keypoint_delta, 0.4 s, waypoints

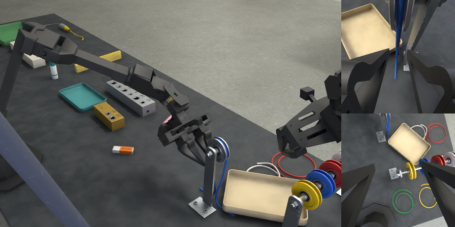R 224 382 511, -14 86 48, 88 -12 47, 66. L 88 583 714, 50 62 -60, -76 0 -64, 25. Camera 695, 0 53 85, 100 0 0

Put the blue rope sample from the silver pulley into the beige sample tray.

R500500500 L507511489499500500500500500
